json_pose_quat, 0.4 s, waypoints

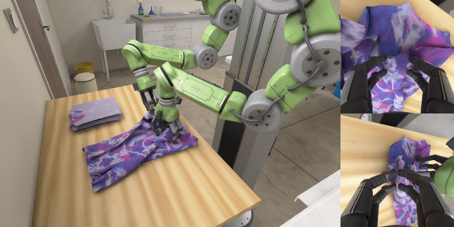R 279 -115 76, -20 45 -87, -10 87 47, 0, tips 19 -8 144, 18 8 144, -18 8 144, -18 -8 143. L 260 -6 20, 0 0 -100, -54 84 0, 48, tips 18 32 147, 18 -32 147, -18 -32 147, -18 32 147. Base. Camera 437 542 518, -27 -78 -57, -95 32 1
{"right": {"position": [0.279, -0.115, 0.076], "rotation": [0.084, 0.075, -0.964, -0.239], "gripper": 0.000, "thumb": [0.019, -0.008, 0.144], "index": [0.018, 0.008, 0.144], "middle": [-0.018, 0.008, 0.144], "ring": [-0.018, -0.008, 0.143]}, "left": {"position": [0.260, -0.006, 0.020], "rotation": [0.001, -0.284, 0.959, 0.000], "gripper": 0.048, "thumb": [0.018, 0.032, 0.147], "index": [0.018, -0.032, 0.147], "middle": [-0.018, -0.032, 0.147], "ring": [-0.018, 0.032, 0.147]}, "base": [0.000, 0.000, 0.000]}

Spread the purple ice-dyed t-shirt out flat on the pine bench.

{"right": {"thumb": [0.018, 0.013, 0.132], "index": [0.018, -0.023, 0.124], "middle": [-0.018, -0.023, 0.124], "ring": [-0.018, 0.023, 0.124]}, "left": {"position": [0.261, -0.011, 0.020], "rotation": [0.001, -0.258, 0.966, 0.000], "gripper": 0.058, "thumb": [0.018, 0.037, 0.146], "index": [0.018, -0.037, 0.147], "middle": [-0.018, -0.037, 0.147], "ring": [-0.018, 0.037, 0.147]}}
